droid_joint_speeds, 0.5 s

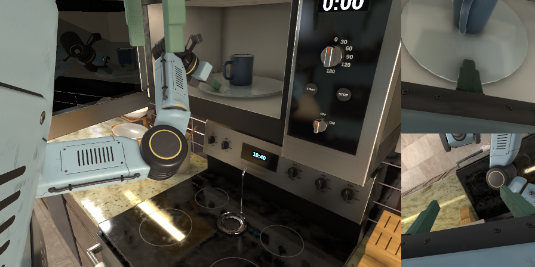R joints 159 -5 -112 57 -19 108 -119, 286 53 730, 0 0 -100, 0 100 0, 110. L joints 81 -14 47 87 -33 -92 139, 630 398 558, 80 10 -59, 12 -99 0, 0. Torso joints 545. Camera 147 -283 749, 48 78 -39, 85 -53 -2

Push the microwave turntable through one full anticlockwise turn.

[0.00, 0.00, 0.00, 0.00, 0.00, 0.00, 0.00, 0.00, -0.02, -0.09, -0.23, -0.44, 0.01, 0.27, 0.44, 1.00, -0.001]
